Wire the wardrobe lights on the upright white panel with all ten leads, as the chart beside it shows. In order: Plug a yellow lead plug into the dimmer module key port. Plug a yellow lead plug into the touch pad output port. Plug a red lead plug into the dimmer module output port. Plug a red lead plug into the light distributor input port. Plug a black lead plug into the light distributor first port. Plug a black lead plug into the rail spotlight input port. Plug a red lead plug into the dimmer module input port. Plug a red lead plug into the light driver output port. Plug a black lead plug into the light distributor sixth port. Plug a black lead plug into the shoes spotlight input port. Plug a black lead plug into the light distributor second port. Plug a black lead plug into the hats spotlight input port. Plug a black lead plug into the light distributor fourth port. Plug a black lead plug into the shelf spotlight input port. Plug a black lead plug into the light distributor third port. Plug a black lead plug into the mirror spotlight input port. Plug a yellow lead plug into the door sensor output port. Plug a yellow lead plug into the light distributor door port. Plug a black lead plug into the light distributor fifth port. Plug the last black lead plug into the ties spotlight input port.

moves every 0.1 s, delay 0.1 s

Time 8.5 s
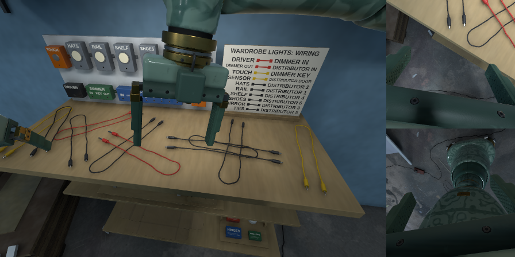C538 R492550299481596480595523521110e574502301 L402570317491587549598500519110e366535233 E489538

R470491473482503517500e502510505
R468485473479505519500e502510505
R466479476477508520500e504511505
R465474481475511520500e503513506
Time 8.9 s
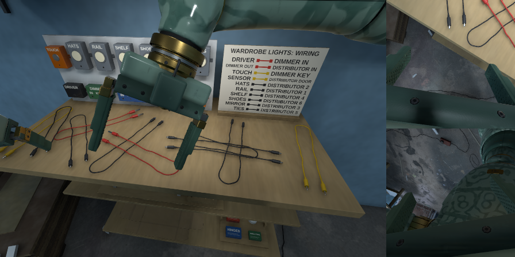C538 R479546289458581458587549508110e574505303 L402570317491587549598500519110e366535233 E489538

R465469487473515519500e502513506
R465466495471518518500e503514506
R466465505469521516500e501514506
R468467517468524514500e502515506
